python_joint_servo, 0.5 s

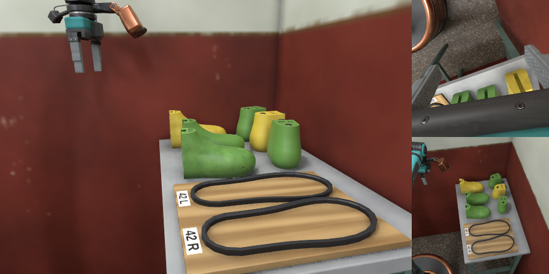R joints -84 -1 85 0 95 84, 120 577 257, 0 0 -100, 0 100 0, 110. Camera 435 -175 269, 0 96 -28, 100 -1 -2
arm.servo_j([-1.467, -0.016, 1.491, 0.003, 1.663, 1.467])
arm.gripper.move(0.110)

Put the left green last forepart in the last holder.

arm.servo_j([-1.229, -0.074, 1.642, 0.001, 1.572, 1.178])
arm.gripper.move(0.104)
